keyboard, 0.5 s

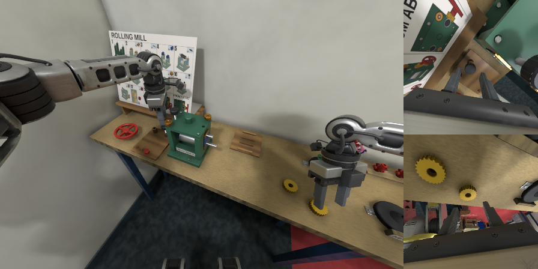R 355 394 138, 6 87 -50, 99 0 12, 55. L -160 340 447, 0 100 0, 6 0 -100, 42. Base. Camera 1292, 0 70 72, 100 0 0

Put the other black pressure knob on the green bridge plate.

L> a1 f5 w1 q3
